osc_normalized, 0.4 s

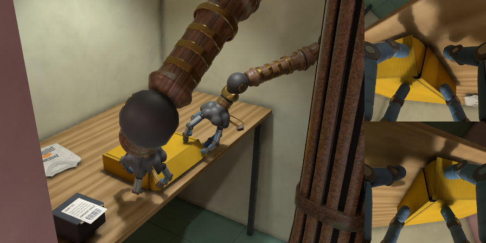R 500 -9 59, 34 42 -84, 14 86 49, 95, tips 0 -57 179, 56 -1 179, 0 58 179, -56 0 179. L 456 296 62, 42 -32 -85, -34 81 -47, 90, tips 0 54 179, 53 4 179, 1 -56 180, -55 0 179. Base. Camera -461 1039 829, 64 -64 -43, -71 -70 -1

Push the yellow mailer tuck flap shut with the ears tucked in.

[0.000, 0.000, 0.000, 0.000, 0.000, 0.000, 0.06, 0.000, 0.000, 0.000, 0.003, 0.006, 0.005, 0.000, 0.000, 0.000, 0.000, 0.000, 0.000, -0.065, 0.029, 0.109, 0.000, 0.000, 0.000, -0.11, 0.000, 0.084, 0.000, 0.096, -0.028, 0.001, -0.028, -0.097, -0.002, -0.080, 0.000, 0.000, 0.000, 0.000, 0.000]
